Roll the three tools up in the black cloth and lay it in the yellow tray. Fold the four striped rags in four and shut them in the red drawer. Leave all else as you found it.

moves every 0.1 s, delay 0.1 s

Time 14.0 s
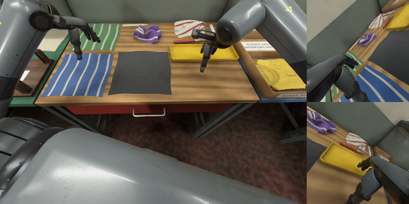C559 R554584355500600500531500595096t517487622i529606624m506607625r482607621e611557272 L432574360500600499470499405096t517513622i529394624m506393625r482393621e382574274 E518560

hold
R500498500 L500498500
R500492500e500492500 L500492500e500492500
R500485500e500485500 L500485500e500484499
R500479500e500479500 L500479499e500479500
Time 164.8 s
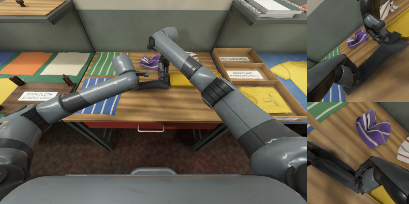C554 R512618376500572431500569572000t518545620i524557624m506556623r487554621e553572311 L474621366500599490500490401000t516455622i524447625m506449625r487452621e402581291 E500555

L500500508
L500500508
L500500508
L500500508
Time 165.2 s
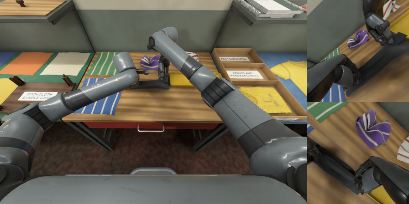C554 R512618377500572431500569572000t518545620i524557624m506556623r487554621e553572311 L474621370500599490500490401000t516455622i524447625m506449625r487452621e403581293 E500555

L500500507
L500500507
L500500506
L500500504
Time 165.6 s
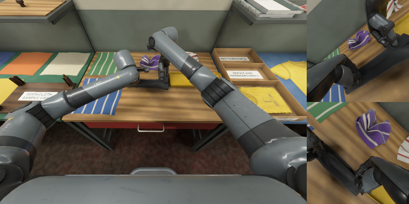C554 R512618377500572431500569572000t518545620i524557624m506556623r487554621e553572311 L474621373500599490500490401000t516455622i524447625m506449625r487452621e405580294 E500555

hold
hold
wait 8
L500501500501500500500
L500501500502500500500
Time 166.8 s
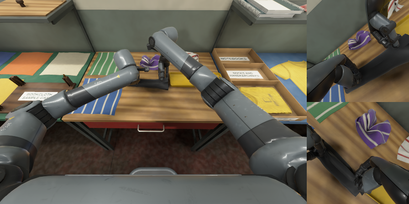C554 R512618377500572431500569572000t518545620i524557624m506556623r487554621e553572311 L474621373500599490500490401000t516455622i524447625m506449625r487452621e405580295 E500555

L500501500504500500500
L500502500506500500500
L500503500506500500500
L500503499506500500500
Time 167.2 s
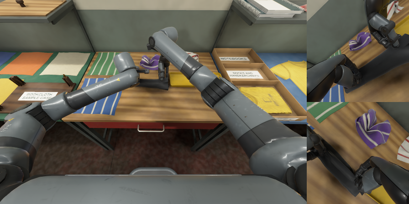C554 R512618377500572431500569572000t518545620i524557624m506556623r487554621e553572311 L474622374500600496500496400000t516455622i524447625m506449625r487452621e404581293 E500555

L500502499505500500500
L500502500503500500500
hold
L500502500
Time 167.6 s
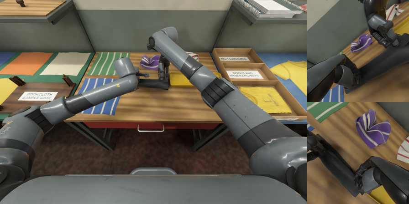C554 R512618377500572431500569572000t518545620i524557624m506556623r487554621e553572311 L474622374500600503500503400000t516455622i524448625m506449625r487452621e403583291 E500555

L500502500500500500500
hold
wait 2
L500502501498500500500t503485494i499511495m500505497
L500502503497500500500t502493497i499507497m500502498r500497500
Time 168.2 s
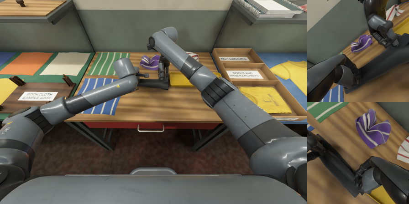C554 R512618377500572431500569572000t518545620i524557624m506556623r487554621e553572311 L474622374500600504500504400000t516455622i524448625m506449625r487452621e403583291 E500555

L500502504496500500500t501506501i500496500m500494500r499489501
L500502504496500500500i500498500m500497500r499493500
L500502503t501511501i501492500m500492500r499492499
L500502503498500501500t501507501i501494500m500496501r500498499
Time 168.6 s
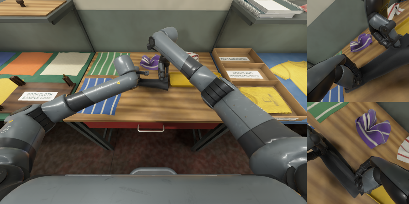C554 R512618377500572431500569572000t518545620i524557624m506556623r487554621e553572311 L474622375500600499500499400000t516458623i524447624m506446624r487445622e404582293 E500555

L500502504497500500500t500509500i501488500m500490501r499494500
L500502504t500503500i501491501m500493501r500497500
L500502503498499500500t500506500i501486501m500488500r499493500e502496504
L500502503t500503500i501490501m500492500r500496500
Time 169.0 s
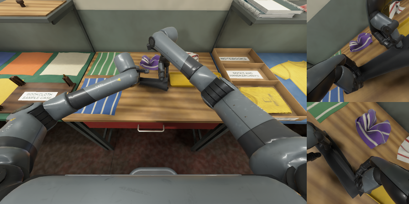C554 R512618377500572431500569572000t518545620i524557624m506556623r487554621e553572311 L474622376500600497500497400013t517468623i525439623m506438624r486439621e405581294 E500555

L499503504498500500500t500505500i501488501m500491500r499494500
L500503504497500500500t500504500i501490501m500494500
L500503503t500505500i501489501m500494500r500495500
L500504503498500501500t500505500i501490500m500495500r500496500
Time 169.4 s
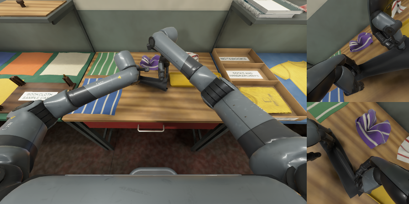C554 R512618377500572431500569572000t518545620i524557624m506556623r487554621e553572312 L474622378501600494500494400028t517473623i526430624m506428624r486433621e406580296 E500555

L499504503497500501500t500504500i501491500r500496500
L499504503497500500500t500505500i501491500m500496500r500496500
L499504504497500500500i501492501m500498500
L499505504t500505500i501491501m500497500r500496500
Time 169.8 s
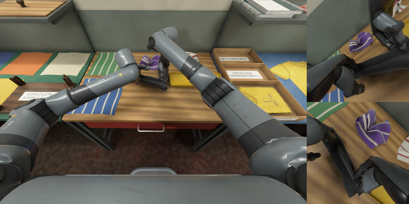C554 R512618377499572431500569572000t518545620i524557624m506556623r487554621e553572312 L475622379500600492500492400039t517478623i526424624m506423624r485428621e407580297 E500555

L499505503497499501500t500503500
L499506503t500504500i501491501m500497501r500496500
L499506503497500500500
L498506503497500500500t500504500i501491500m500496501r500496500
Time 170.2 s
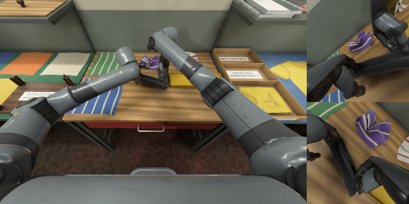C554 R512618377499572431500569572000t518545620i524558624m506556623r487554621e553572312 L475622380500600491500491400046t517483623i527420624m506420624r485423621e408579298 E500555

L499507503
L499507503497499501500t500504500i501493500m500496501r500496500
L498507502496499500500m500497501
L498508502i501495500
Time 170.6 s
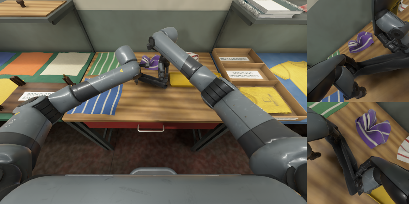C554 R512618377499572431500569572000t518545620i524558624m506556623r487554621e553572312 L475622382500599489500489401054t517487623i527416625m506416624r484419621e409579299 E500555

hold
hold
Li500495500m500498502
hold
